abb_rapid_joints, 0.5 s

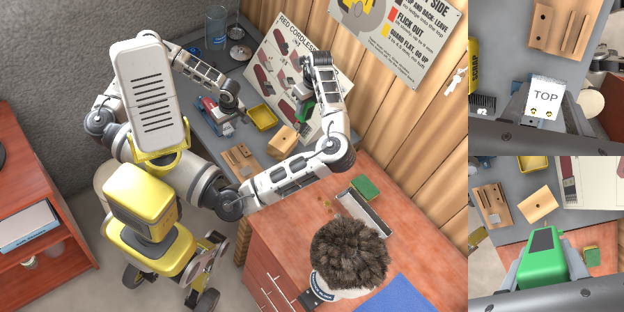R joints 132 39 -121 85 -58 92 -27, 473 -233 280, -1 0 -100, 90 -43 0, 42. L joints 102 14 -109 100 99 -72 -33, 395 5 77, 0 0 -100, -90 43 0, 45. Torso joints 361. Base. Camera -422 -445 1383, 47 24 -85, 52 -85 5
T_ROB_R: MoveAbsJ [132.3,38.8,-120.9,85.2,-58.3,91.8,-26.7], vmax, fine, tool0;
T_ROB_R: g_MoveTo 41.9;
T_ROB_L: MoveAbsJ [102.1,13.9,-109.0,99.9,99.0,-72.3,-32.8], vmax, fine, tool0;
T_ROB_L: g_MoveTo 44.9;
Set_torso [361.2];
Set_base [0.0,0.0,0.0];

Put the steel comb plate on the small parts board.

T_ROB_R: MoveAbsJ [132.4,38.8,-120.8,85.2,-58.2,91.8,-26.7], vmax, fine, tool0;
T_ROB_R: g_MoveTo 31.9;
T_ROB_L: MoveAbsJ [100.9,6.5,-108.0,103.9,96.7,-71.3,-21.8], vmax, fine, tool0;
T_ROB_L: g_MoveTo 35.9;
